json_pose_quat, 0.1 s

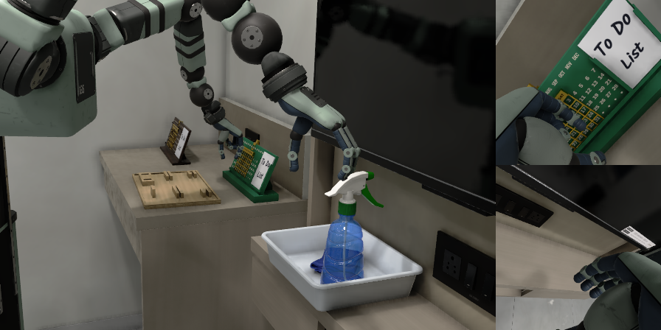R 539 -320 299, -1 1 -100, 93 -36 -1, 61, tips 13 3 105, 17 76 105, 3 76 105, -11 76 102. L 407 547 102, -7 -3 -100, -94 -34 8, 17, tips 12 -19 104, 13 -60 105, 5 -37 62, -8 -34 55. Base. Camera 415 -1110 507, 3 97 -25, 100 -2 2
{"right": {"position": [0.539, -0.320, 0.299], "rotation": [0.008, -0.824, -0.566, 0.001], "gripper": 0.061, "thumb": [0.013, 0.003, 0.105], "index": [0.017, 0.076, 0.105], "middle": [0.003, 0.076, 0.105], "ring": [-0.011, 0.076, 0.102]}, "left": {"position": [0.407, 0.547, 0.102], "rotation": [0.032, 0.818, -0.574, -0.022], "gripper": 0.017, "thumb": [0.012, -0.019, 0.104], "index": [0.013, -0.060, 0.105], "middle": [0.005, -0.037, 0.062], "ring": [-0.008, -0.034, 0.055]}, "base": [0.000, 0.000, 0.000]}

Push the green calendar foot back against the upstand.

{"right": {"position": [0.538, -0.321, 0.299], "rotation": [0.007, -0.824, -0.566, 0.000], "thumb": [0.013, 0.003, 0.104], "index": [0.018, 0.077, 0.105]}, "left": {"position": [0.397, 0.541, 0.052], "rotation": [0.026, 0.816, -0.578, -0.015], "index": [0.012, -0.060, 0.105], "middle": [0.005, -0.036, 0.062]}}
